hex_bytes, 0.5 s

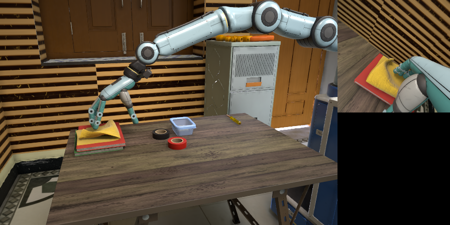R -188 299 847, 0 100 0, -95 0 -31, 114, tips 18 -13 147, 25 123 149, 5 126 148, -15 125 145, -33 124 122. Camera 911, 0 30 95, 100 1 0

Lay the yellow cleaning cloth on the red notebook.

7FF7F96B380080080000080080080080080080080080580D800800800800800800
